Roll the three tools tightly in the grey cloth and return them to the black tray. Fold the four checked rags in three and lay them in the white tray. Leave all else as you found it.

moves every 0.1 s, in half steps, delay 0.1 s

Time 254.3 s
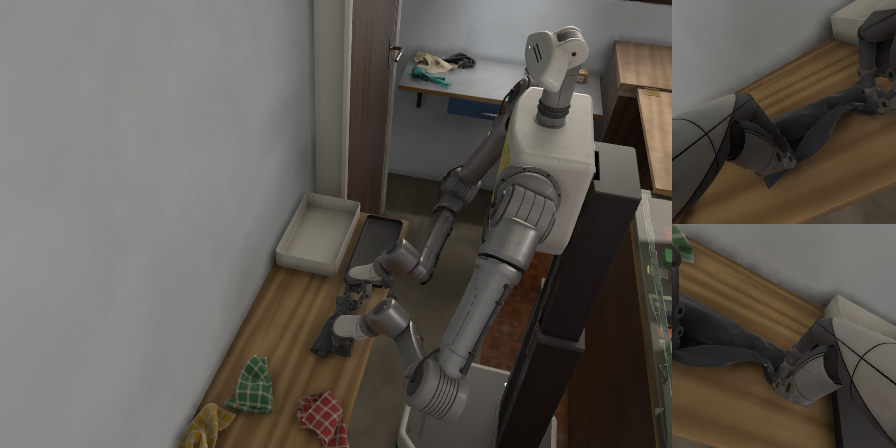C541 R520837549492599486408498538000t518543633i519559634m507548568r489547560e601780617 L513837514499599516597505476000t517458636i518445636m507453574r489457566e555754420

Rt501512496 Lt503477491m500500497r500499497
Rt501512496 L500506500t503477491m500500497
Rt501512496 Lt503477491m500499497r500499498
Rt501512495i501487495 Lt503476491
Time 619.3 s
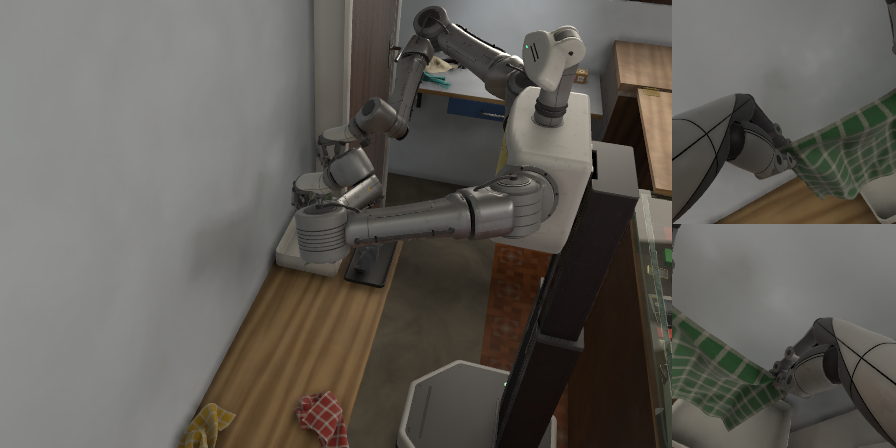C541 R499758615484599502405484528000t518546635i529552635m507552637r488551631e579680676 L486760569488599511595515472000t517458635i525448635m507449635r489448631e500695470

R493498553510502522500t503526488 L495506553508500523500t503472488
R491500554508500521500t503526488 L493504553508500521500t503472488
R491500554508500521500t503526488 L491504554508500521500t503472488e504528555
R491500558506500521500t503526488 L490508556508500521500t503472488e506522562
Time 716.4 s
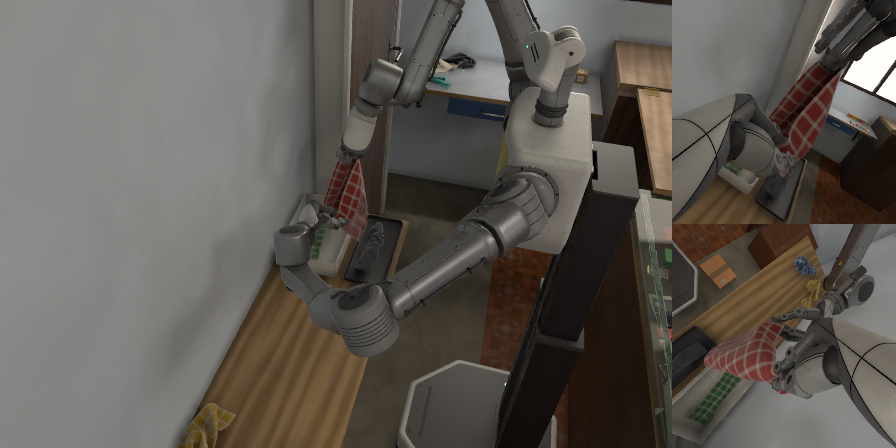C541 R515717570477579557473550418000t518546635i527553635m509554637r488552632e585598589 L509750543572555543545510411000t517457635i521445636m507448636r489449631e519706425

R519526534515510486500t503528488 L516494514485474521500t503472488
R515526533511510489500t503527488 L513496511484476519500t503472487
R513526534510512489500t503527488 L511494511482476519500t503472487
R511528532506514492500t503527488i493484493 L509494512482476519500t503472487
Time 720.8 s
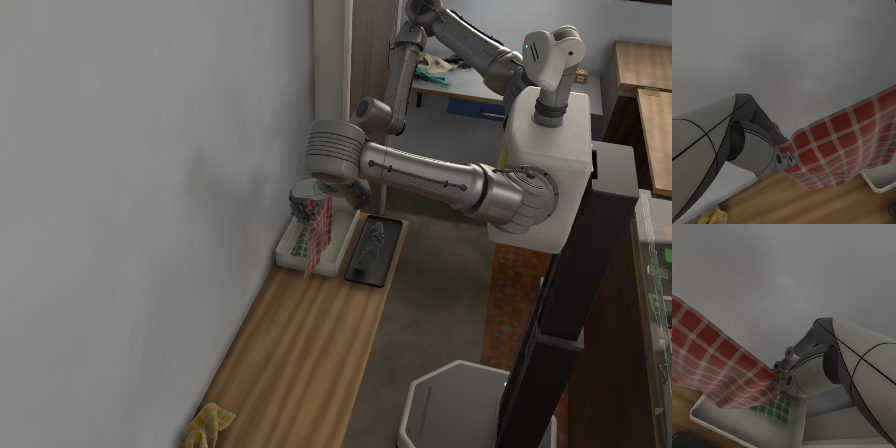C541 R501759605498600494404500528000t518546635i528553635m506552636r488552632e569664666 L487759558502600507596500472000t517457635i521445636m507449635r489449631e505653477

Rt503527488 Lt503472488
Rt503527488 Lt503472488
Rt503527488 Lt503472488
Rt503527488 Lt503472488
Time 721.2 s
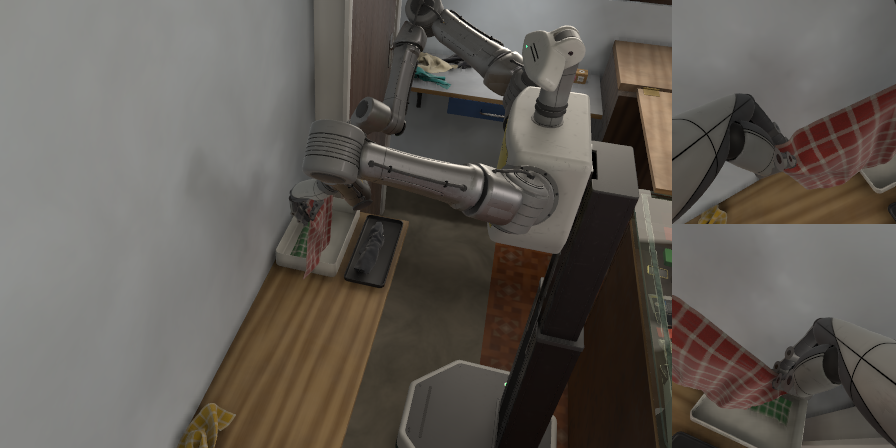C541 R501759605498600494404500528000t518546635i528553635m506552636r488552632e569664666 L487759558502600507596500472000t517457635i521445636m507449635r489449631e505653477

Rt503527488 Lt503472488
Rt503527488 Lt503472488
Rt503527488 Lt503472488
Rt503527488 Lt503472488
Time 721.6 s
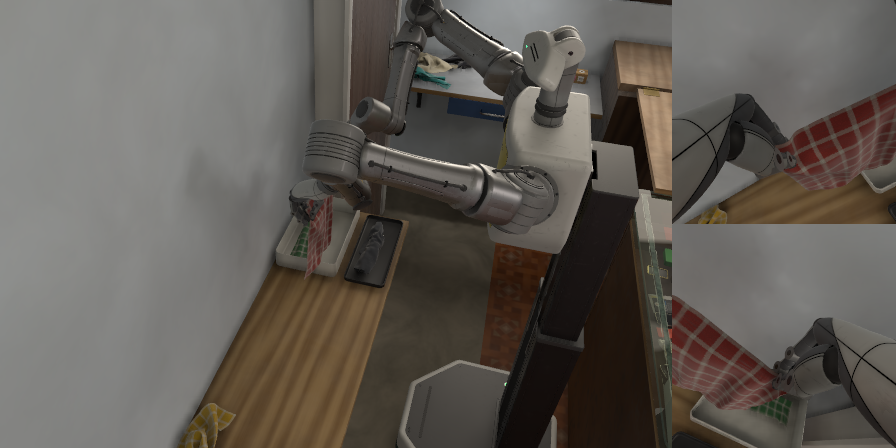C541 R501759605498600494404500528000t518546635i528553635m506552636r488552632e569664666 L487759558502600507596500472000t517457635i521445636m507449635r489449631e505653477

Rt503527488 Lt503472488
Rt503527488 Lt503472488
Rt503527488 Lt503472488
Rt503527488 Lt503472488
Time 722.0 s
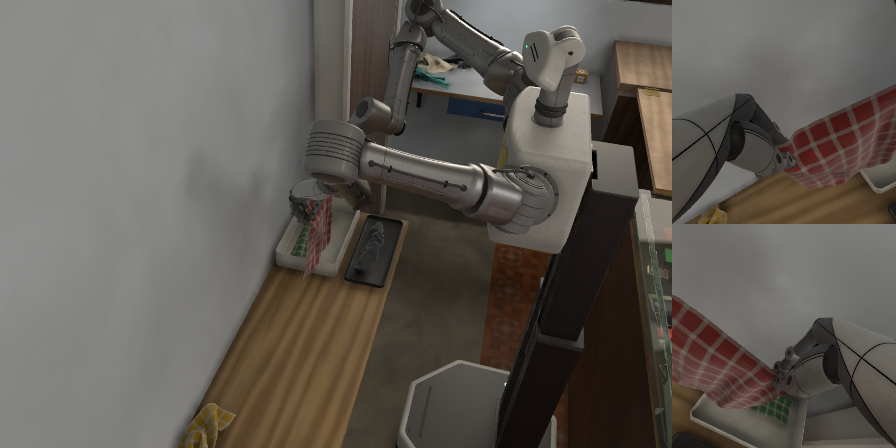C541 R501759605498600494404500528000t518546635i528553635m506552636r488552632e569664666 L487759558502600507596500472000t517457635i521445636m507449635r489449631e505653477

Rt503527488 Lt503472488
R502498499t503527488 Lt503472488
R499498511502500501500t503527488 L501500510501500502500t503472488
R497498528503498505500t503527488 L499500527502500506500t503472488
R496498547506496509500t503527488 L495498543503500510500t503472488
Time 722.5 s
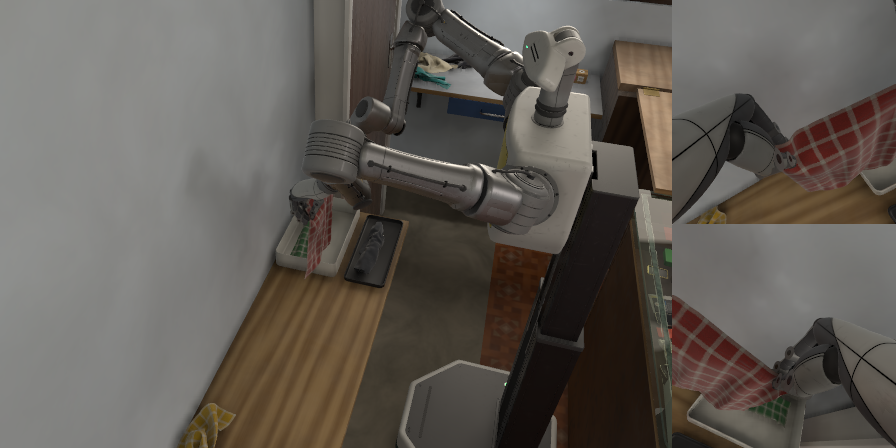C541 R500759607497600495404498528000t518546635i528553635m506552636r488552632e570664666 L487759559501600507596501471000t517457635i521445636m507449635r489449631e505653478

R493500560509494512500t503527488 L493498553504500514500t503472488e495514553
R492500562510494514500t503527488 L493500560504500515500t503472488e495520559
R490500565510494514500t503527488 L492502562504500515500t503472488e495526559
R488498563510492514500t503527488 L491502558504500515500t503472488e496528557
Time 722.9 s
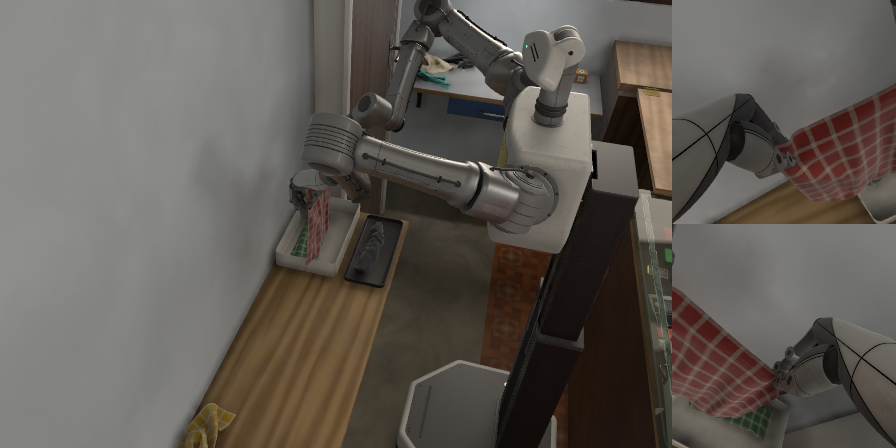C541 R498759620488599501403488523000t518546635i528553635m506552636r488552632e577667672 L484760572491599510595511472000t517457635i521445636m507448635r489449631e504656489

R488498557508492514500t503527488 L490502554505500517500t503472488e497532552
R489500553508492516500t503527488 L490502550507500517500t503472488e501528551
R488502549508492516500t503527488 L492504548507500517500t503472488e503528551
R488506549508492516500t503527488 L492506548507500517500t503472488e503536549
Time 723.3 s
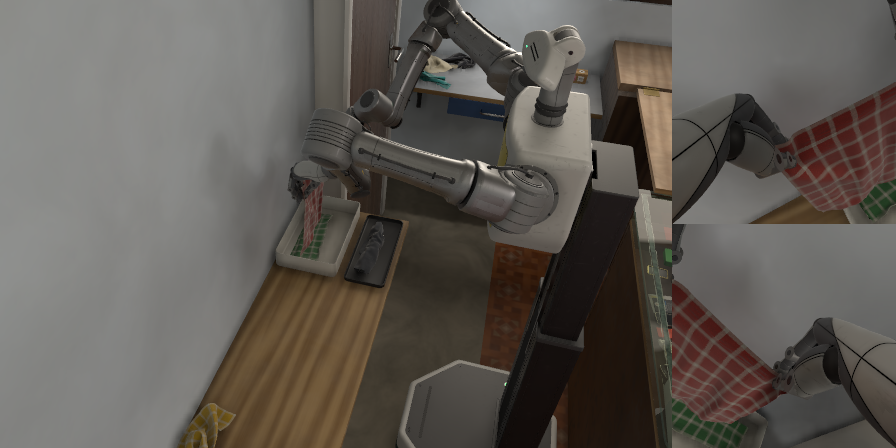C541 R495760633477597507404476516000t518546635i528553635m506552636r488552632e585670678 L482760584480597513593523472000t517457635i521445636m507448635r489449631e504661500

R488508549508490516500t503527488 L492510548507500519500t503472488e498552540
R487512545508490516500t503527488 L491514544505500519500t503472488e496566530
R486514541507490517500t503527488 L489516538505500517500t503472488e496566526
R490516532506492515500t503527488 L491516529506500515500t503472488e500552525
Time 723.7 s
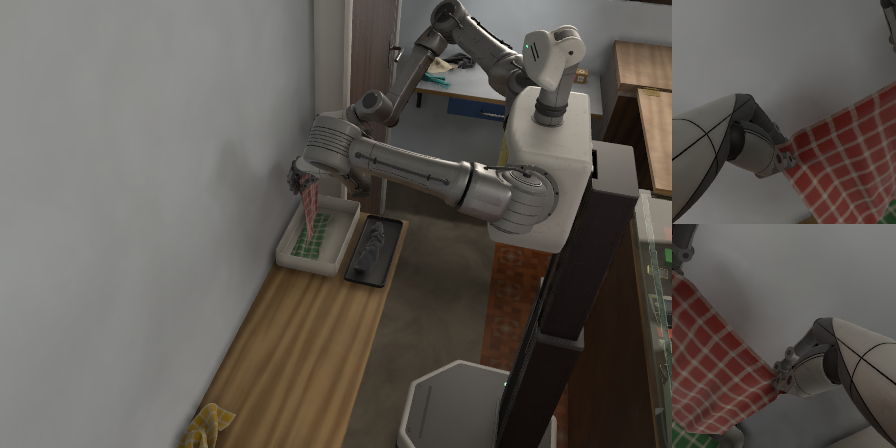C541 R491762644465593511407464507000t518546635i528553635m506552636r488552632e592676682 L479763595467593516589536473000t517457635i521445636m507448635r489449631e504671509

R494516522506492513500t503527488 L493516520506500513500t503472488e505536528
R493516512505494511500t503527488 L495518512503500512500t503472488
R493518506503496510500t503527488 L497520505503500510500t503472488
R494522502502498508500t503527488 L498526501504500507500t503472488e499548504
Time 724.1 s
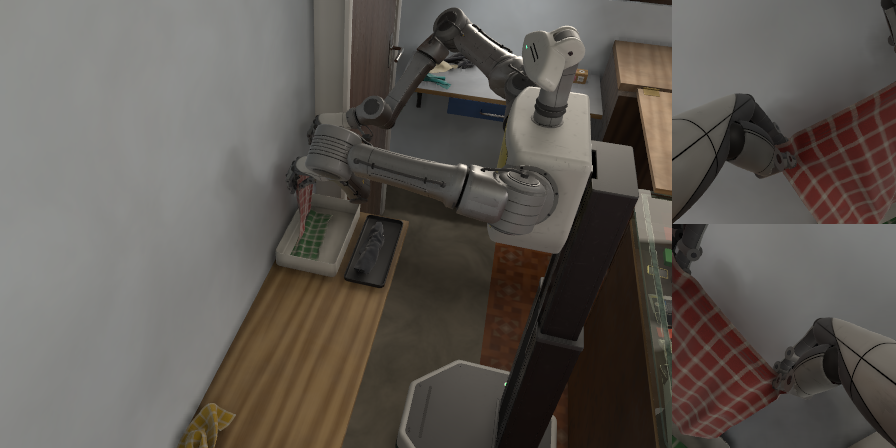C541 R488766649457589513410456501000t518546635i528553635m506552636r488552632e595684684 L477767601459589519586545474000t517457635i521445636m507448635r489449631e505679514

R496528499503498505500t503527488 L496528499503500505500t503472488e494560493
R496528499503498505500t503527488 L496528499502500506500t503472488e498556494
R496526501501498504500t503527488 L498528499502500506500t503472488e502540501
R500520500501498504500t503527488 L500522500t503472488e504528507
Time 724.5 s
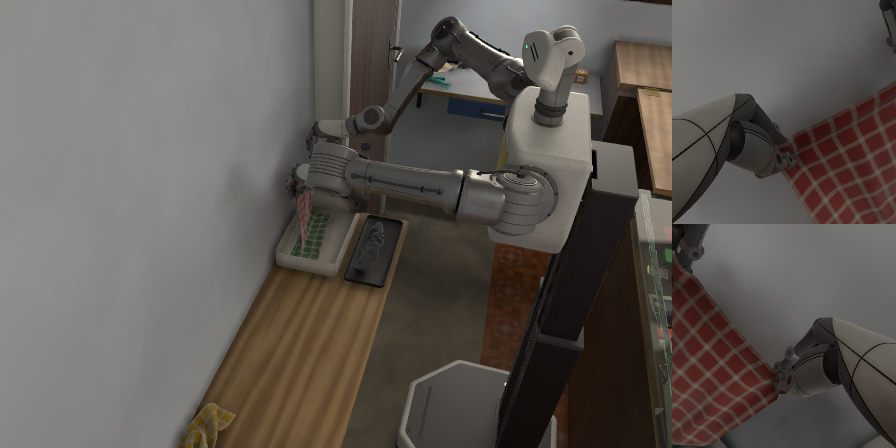C541 R487772650453587514412453498000t518546635i528553635m506552636r488552632e594690683 L475773601455587520584549475000t517457635i521445636m507448635r489449631e504689514

R501516498t503527488 L502516499t503472488e503518503
R501508498t503527488 L501508498t503472488e502510501
Rt503527488 L501502496501500502500t503472488
R501498496t503527488 Lt503472488
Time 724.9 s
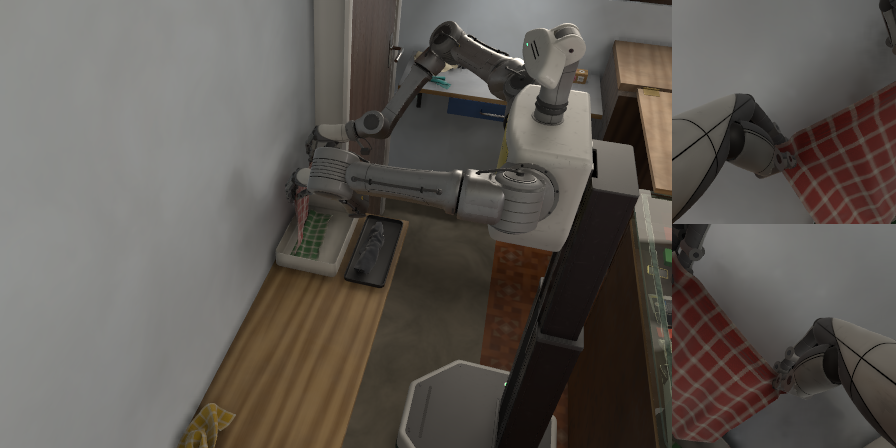C541 R487775651452586514413452498000t518546635i528553635m506552636r488552632e593694683 L475777602454587520583550475000t517457635i521445636m507448635r489449631e505693515

Rt503527488 Lt503472488
Rt503527488 Lt503472488
Rt503527488 Lt503472488
Rt503527488 Lt503472488
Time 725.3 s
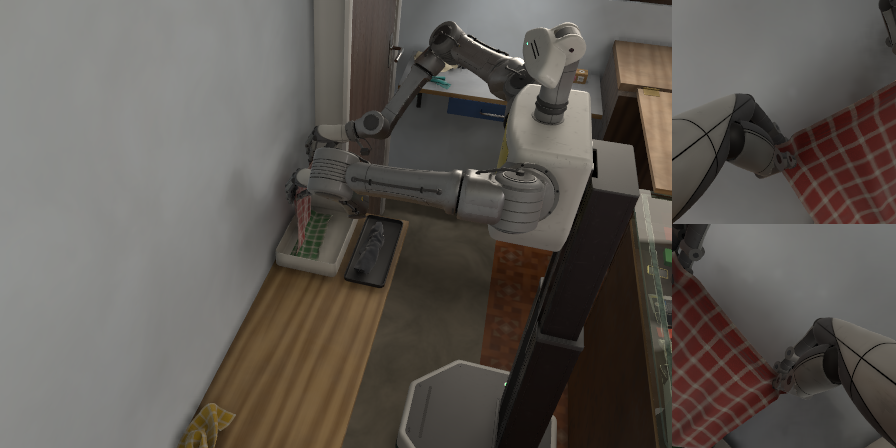C541 R486776650452586514412452498000t518546635i528553635m506552636r488552632e593694683 L475777601454586520583550475000t517457635i521445636m507448635r489449631e505694515

Rt503527488 Lt503472488
Rt503527488 Lt503472488
R501496498t503527488 Lt503472488
Rt503527488 Lt503472488
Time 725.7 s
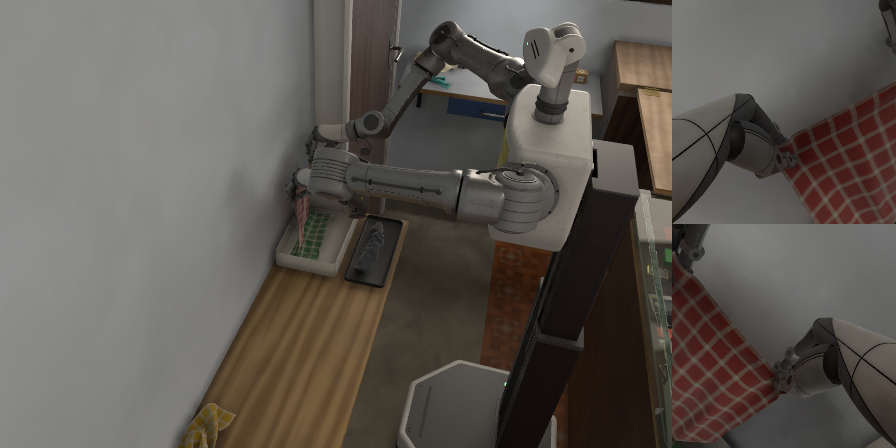C541 R486776650452586514412452498000t518546635i528553635m506552636r488552632e593694683 L475777601454586520583550475000t517457635i521445636m507448635r489449631e505694515

Rt503527488 Lt503472488
Rt503527488 Lt503472488
Rt503527488 Lt503472488
Rt503527488 Lt503472488
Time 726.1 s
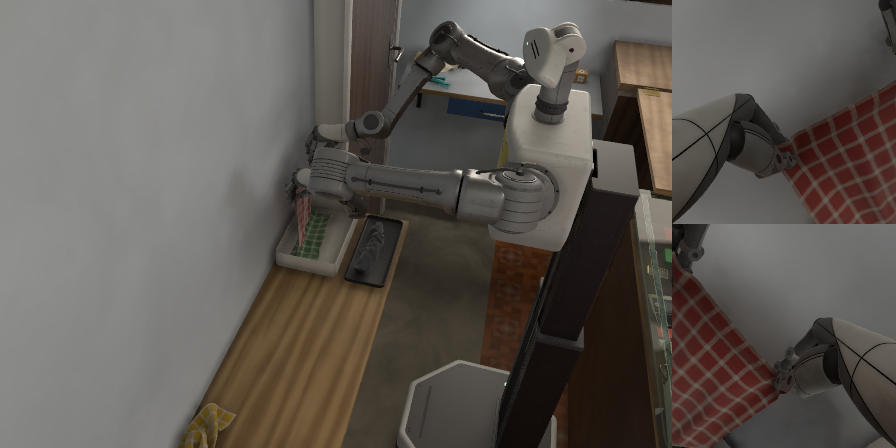C541 R486776651452586514412452498000t518546635i528553635m506552636r488552632e593694683 L475777601454586520583550475000t517457635i521445636m507448635r489449631e505694515

Rt503527488 Lt503472488
Rt503527488 Lt503472488
Rt503527488 Lt503472488
Rt503527488 Lt503472488
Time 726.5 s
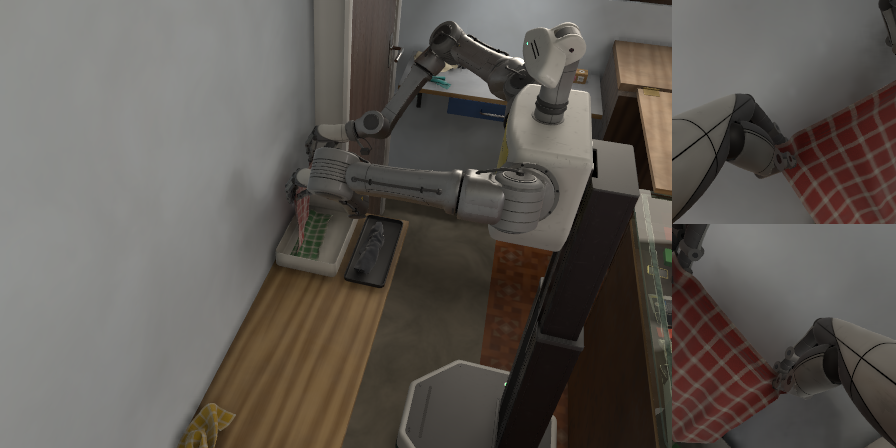C541 R486776651452586514412452498000t518546635i528553635m506552636r488552632e593694683 L475777601454586520583550475000t517457635i521445636m507448635r489449631e505694515

Rt503527488 Lt503472488
Rt503527488 Lt503472488
Rt503527488 Lt503472488
Rt503527488 Lt503472488
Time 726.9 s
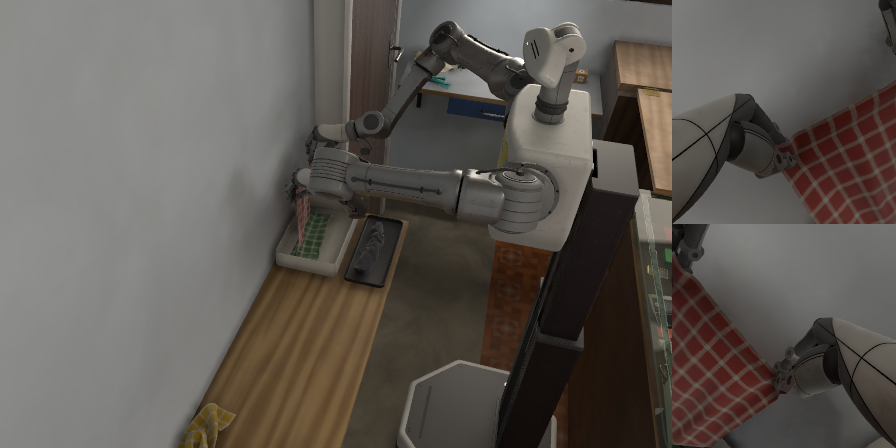C541 R486776651452586514412452498000t518546635i528553635m506552636r488552632e593694683 L475777601454586520583550475000t517457635i521445636m507448635r489449631e505694515

Rt503527488 Lt503472488
Rt503527488 Lt503472488
Rt503527488 Lt503472488
Rt503527488 Lt503472488
R503496495498502501500t503527488 L498498499t503472488
R505496495496506501500t503527488 L493500498t503472488
R505496495497508503500t503527488 L491502498t503472488
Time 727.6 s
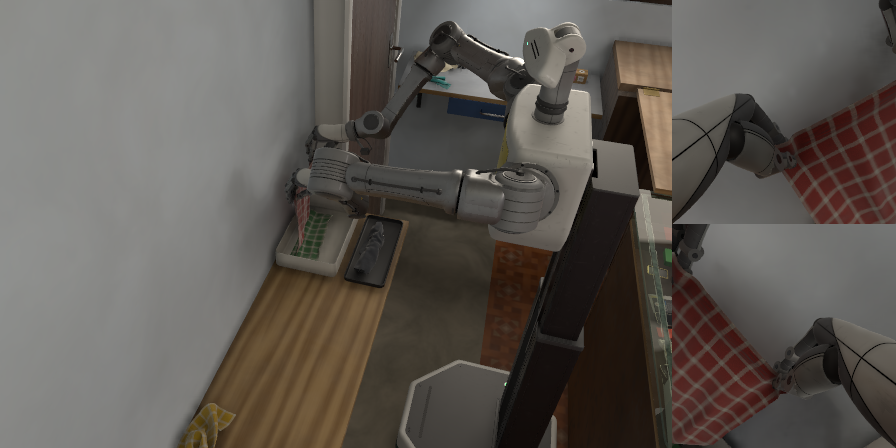C541 R487775650452587514413452499000t518546635i528553635m506552636r488552632e593694683 L475777602454586520583550475000t517457635i521445636m507448635r489449631e505694515

R505496495497508503500t503528488 L491502498t503472488
R507496496496508501500t503528488 L494502500t503472488
R507498496496508501500t503528488 L498504499t503472488
R505502497496506501500t503528488 L503506497t503472488
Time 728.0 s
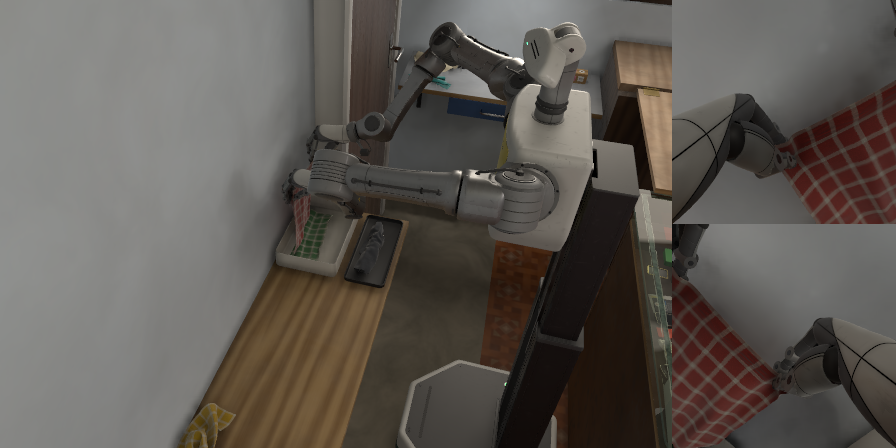C541 R487775650452586514413450506000t518546635i528553635m506552636r488552632e593694683 L472778602454586520583550475000t517457635i521445636m507448635r489449631e505695515

R505504495498506501500t503528488 L505506497t503472488
R505506497t503528488 L505506497t503472488
R507510496499502502500t503528487 L509510494t503472488
R509512496t503528487 L513512493t503472488
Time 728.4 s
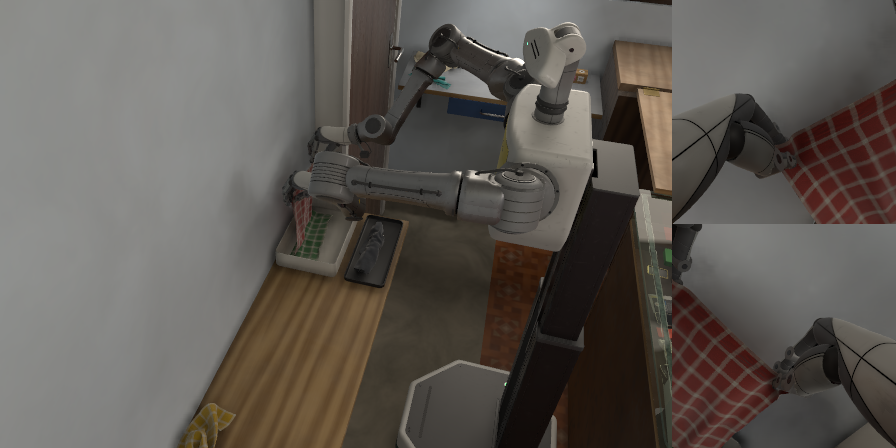C541 R488777650452587514414450510000t518546635i528553635m506552636r488552632e593696683 L473780602454586520583550475000t517457635i521445636m507448635r489449631e505696515

R511512495500502500500t503528487 L515514494t503472488e502526493
R515514494t503528488 L517514493t503472488e502532491
R516516492t503528488 L518516491t503472488e502530493
R518518491500498500500t503528488 L522520490t503472488
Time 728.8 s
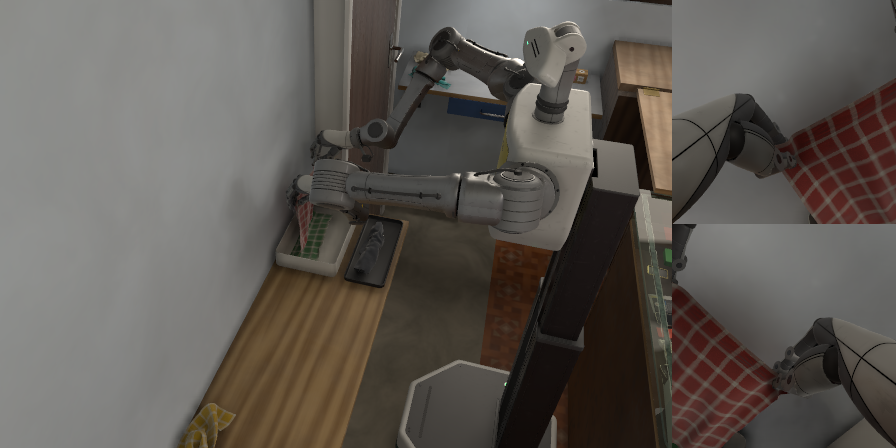C541 R490780649452586515414450511000t518546635i528553635m506552636r488552632e594698683 L476783601454586520583550475000t517457635i521445636m507448635r489449631e505701514

R523520492t503528487e499512498 L523520492t503472488
R525524491t503528487 L527524491t503472488
R527524491502498499500t503528487 L528526490t503472488
R527526491t503528488 L530526488t503472488
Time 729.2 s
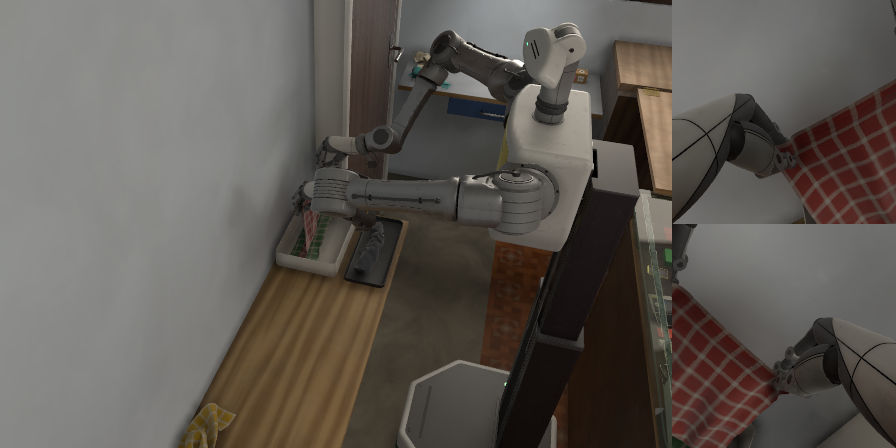C541 R495785648451586514414450511000t518546635i528553635m506552636r488552632e595701683 L481788600454586520583550475000t517457635i521445636m507448635r489449631e506706513

R526524489502498499500t503528488 L530526488t503472488
R524522489t503528488 L527522491t503472488e508520506
R521520492500498500500t503528487 L523520492t503472488
R517514493500498500500t503528487 L517514493t503472488
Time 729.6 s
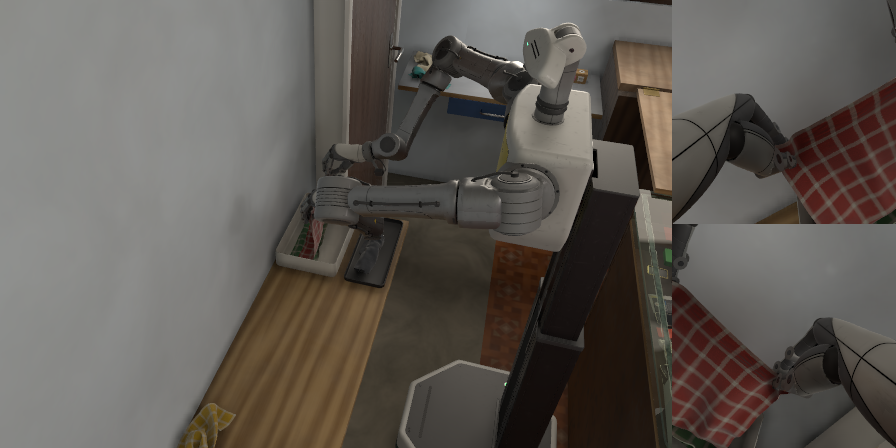C541 R500791646452586515414450509000t518546635i528553635m506552636r488552632e596705683 L487794598454586520583550475000t517457635i521445636m507448635r489449631e507711514

R513508494t503528487 L513508493t503472488e504522493
Rt503528488 L507504494t503472488
R501500498t503528488 Lt503472488
Rt503528488 Lt503472488
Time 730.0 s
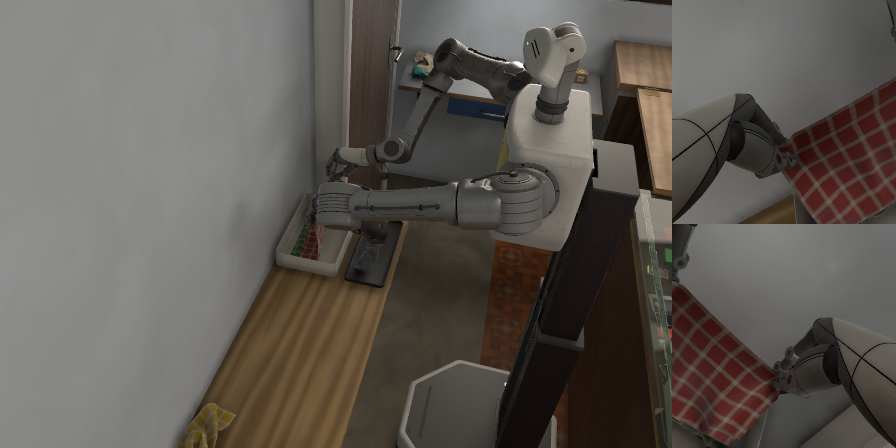C541 R502793645452586514414450508000t518546635i528553635m506552636r488552632e597707683 L489797597454586520583550476000t517457635i521445636m507448635r489449631e508715513

R501498498t503528487 Lt503472488
Rt503528487 Lt503472488
Rt503528487 Lt503472488
Rt503527487 Lt503472488
Rt503528488 Lt503472488
Rt503528488 Lt503472488
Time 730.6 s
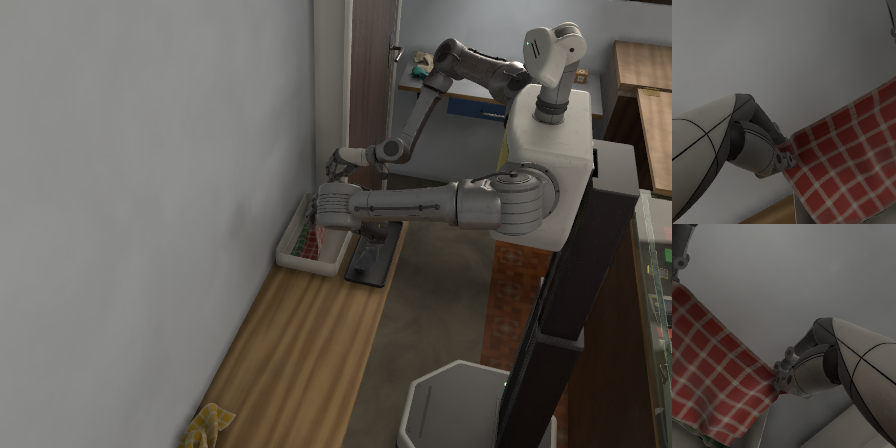C541 R502793645452586514414450508000t518546635i528553635m506552636r488552632e597707683 L489797597454586520583550475000t517457635i521445636m507448635r489449631e508715513

R503498497502498499500t503528488 L503498497t503472488
R507502496t503528488 L512502497t503472488
R510506497502498499500t503528487 L517508495t503472488
R510510497502496499500t503528487e495504497 L517512493t503472488
R505512497502494499500t503528487e493504496 L513512494t503472488e506526492
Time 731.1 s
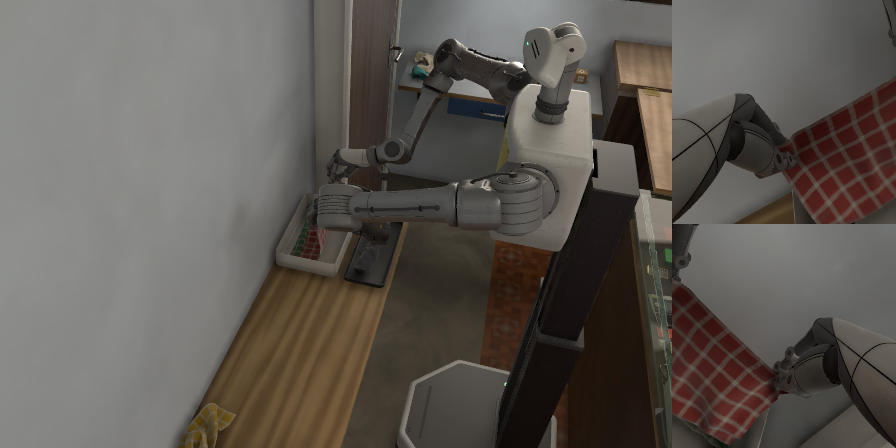C541 R503794645452586514413451506000t518546635i528553635m506552636r488552632e598707683 L491797597454586520583550475000t517457635i521445636m507448635r489449631e509716513

R499512498501494498500t503527488e491504496 L505512497499500498500t503472488e507532486
R496514499501496496500t503527488 L498514499499500496500t503472488e505522488
R490512501501496496500t503528488 L494514500501500496500t503472488
R488512501501498496500t503528488 L492514500501500496500t503472488
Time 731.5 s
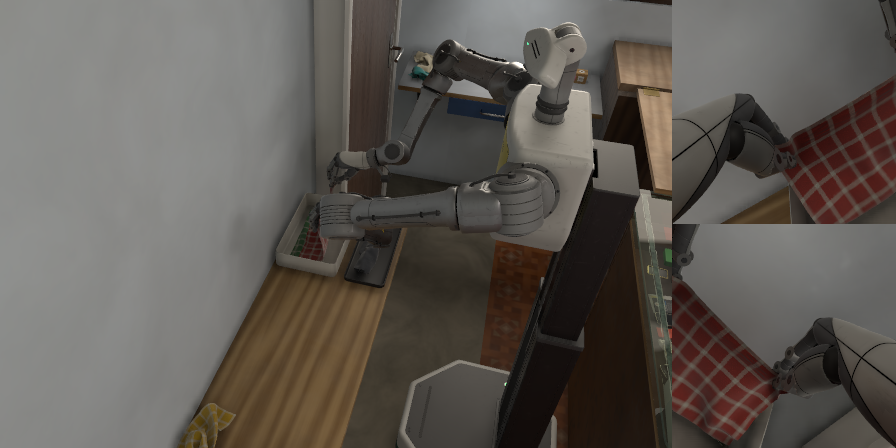C541 R503798645453587513412452503000t518546635i528553635m506552636r488552632e597708682 L492801596455587520584548475000t517457635i521445636m507448635r489449631e510721511

R486514502501498498500t503527488 L490516501t503472488
R484516500t503527487 L486516502t503472488
R482516501t503527487 L482516501501500502500t503472488e509526494
R480516503t503527488 L482516501t503472488e510532489
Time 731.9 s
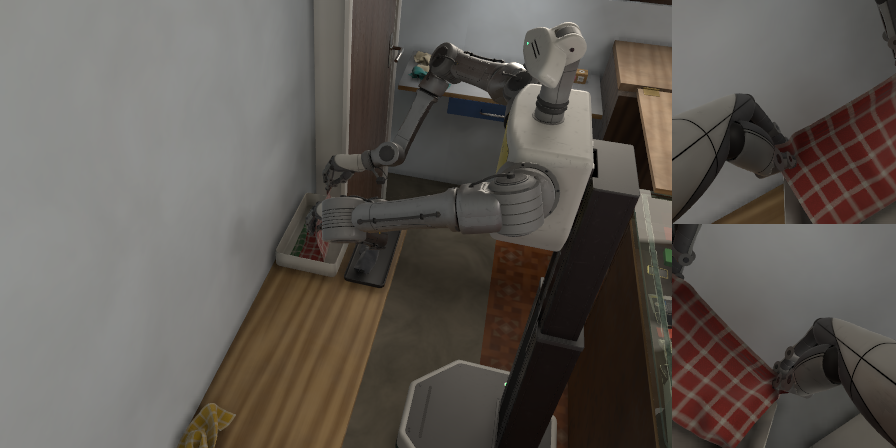C541 R500802646454588513411454501000t518546635i528553635m506552636r488552632e594710681 L489805597457588520585547475000t517457635i521445636m507448635r489449631e511723511

R480516501501500502500t503528488 L479516499t503472488e509524496
R480516501t503528488 L478516502501502502500t503472488
R482518501501500504500t503528488 L480518501501502504500t503472488
R484518502t503528488 L482518501501500504500t503472488
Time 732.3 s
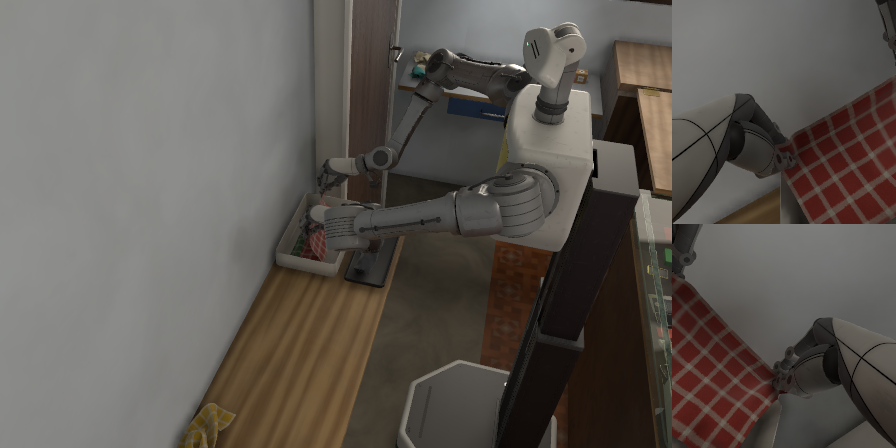C541 R495806647454588513412453501000t518546635i528553635m506552636r488552632e591714679 L484809598456588520584548475000t517457635i521445636m507448635r489449631e512728509

R485518500t503527488 L484516500503500503500t503472488
R487518499501500504500t503527488e481518484 L487516499503500503500t503472488
R489518499502502508500t503527488e485524483 L489518499502500506500t503472488
R491520498504500509500t503528488 L491520498502500508500t503472488e520532505
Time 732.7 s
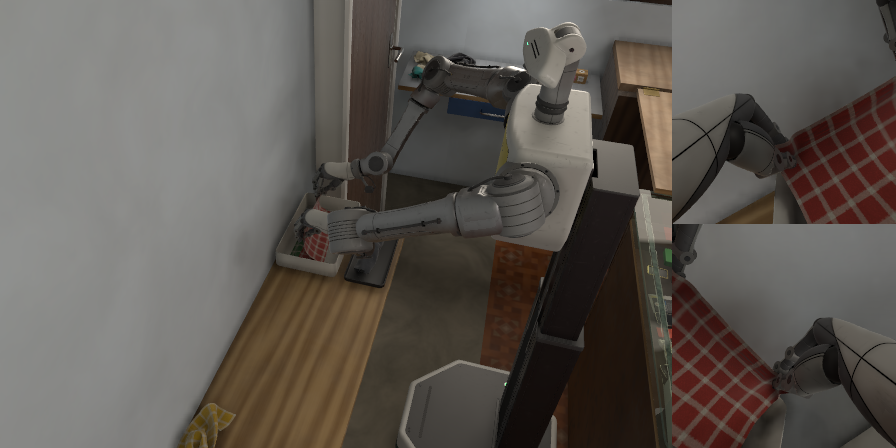C541 R491811648452587514413451501000t518546635i528553635m506552636r488552632e589718676 L480813599454586521583550475000t517457635i521445636m507448635r489449631e515732510

R495522497504500509500t503528488 L493520498503500512500t503472488e525540500
R497518497503500510500t503527488 L497520497503500512500t503472488e525538502
R499516496503500510500t503527487 L497514497504500509500t503472488
R499510498502500508500t503528487 L499508496504500507500t503472488
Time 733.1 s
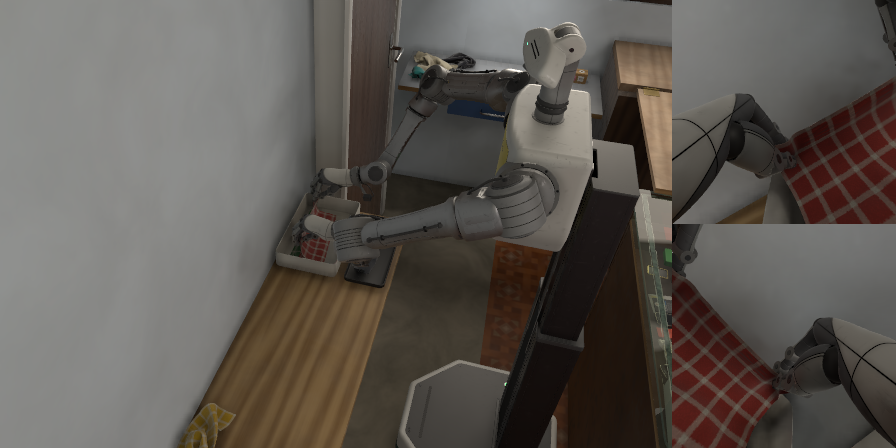C541 R489815648446583516416445500000t518546635i528553635m506552636r488552632e587724673 L478818599448583522579556476000t517457635i521445636m507448635r489449631e519739511

Rt503528488 Lt503472488
Rt503528488 L501500498t503472488
R501498498t503528488 Lt503472488
Rt503528488 Lt503472488
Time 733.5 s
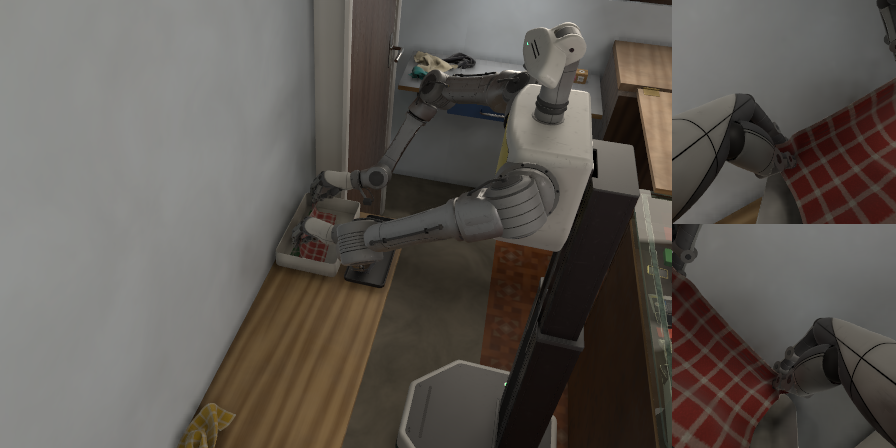C541 R489817648443581516418443499000t518546635i528553635m506552636r488552632e587727672 L478819599446581523578559477000t517457635i521445636m507448635r489449631e521741511

Rt503528488 Lt503472488
Rt503528487 Lt503472488
Rt503528487 Lt503472488
Rt503528487 L499496496t503472488
Rt503527488 Lt503472488
Rt503527488 Lt503472488
Rt503527488 Lt503472488
Rt503528488 Lt503472488
R503502497501500502500t503528488 L503502497501500502500t503472488
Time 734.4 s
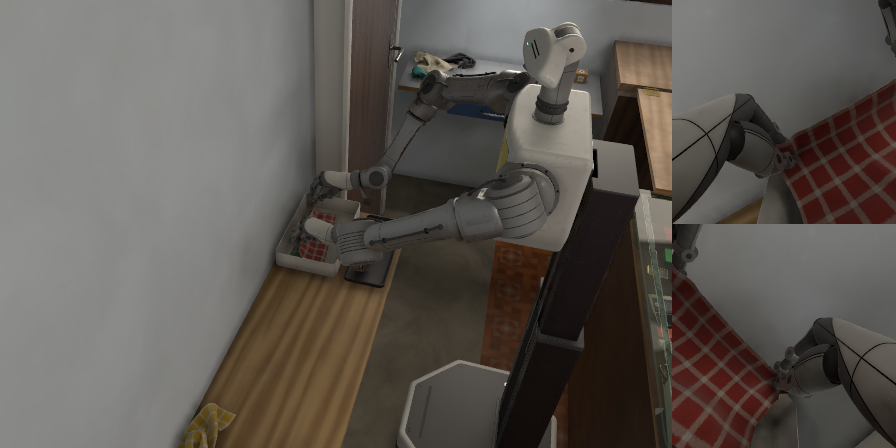C541 R489817648443581516418443499000t518546635i528553635m506552636r488552632e587727672 L477819599446581523578559477000t517457635i521445636m507448635r489449631e520741511

R503508497501502504500t503528488 L505508497t503472488e513518501
R503512497501502504500t503528487 L507512496501500504500t503472488e520528499
R505514497500502506500t503528487 L508514498502500506500t503472488e523530500
R507516496500502506500t503528487 L509516496502500506500t503472488
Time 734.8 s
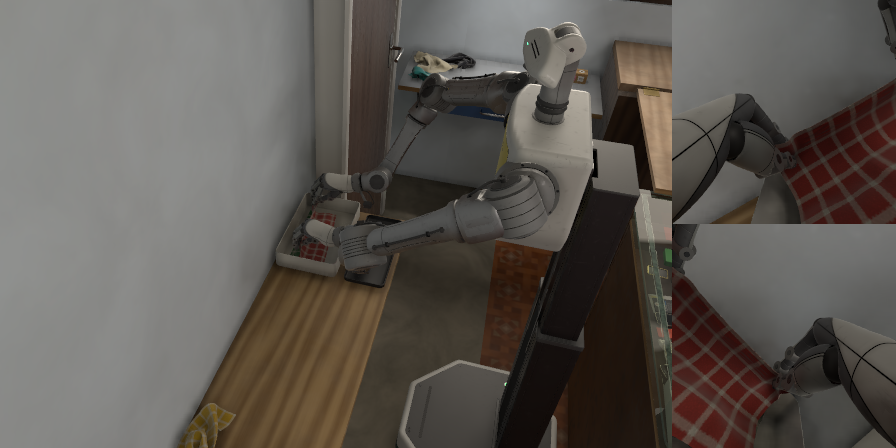C541 R489819648442579517419441500000t518546635i528553635m506552636r488552632e587729670 L478821599444580523576560477000t517457635i521445636m507448635r489449631e522744510

R508516498499504504500t503527488 L511514495502500506500t503472488
R508514498499504504500t503528488 L511512495t503472488
R512512497500504506500t503528488 L514512496503500503500t503472488
R515512494499504504500t503528488 L515510494503500503500t503472488
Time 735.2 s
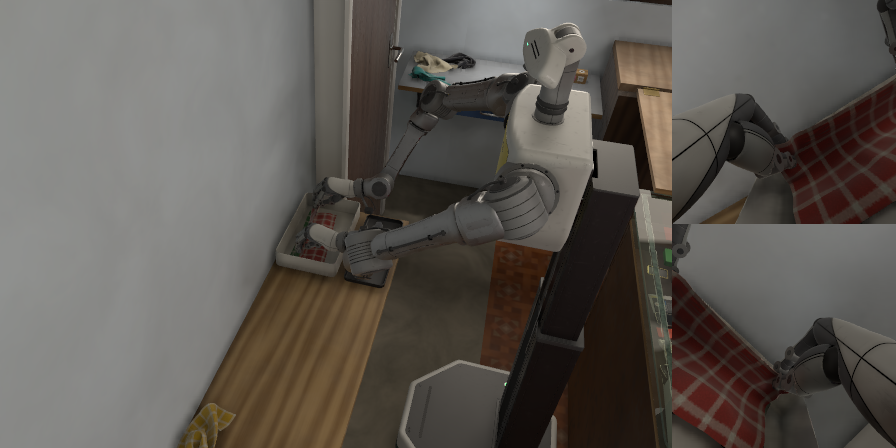C541 R490823648439577518422438502000t518546635i528553635m506552636r488552632e588734668 L480825598442577524574563478000t517457635i521445636m507448635r489449631e526748511

R515510494497504505500t503528487 L517508495501500504500t503472488
R515510496497506505500t503528487 L517508495501500504500t503472488
R518510497497506503500t503528487 L517508495t503472488
R519508495497504503500t503528488 L519506493501500502500t503472488
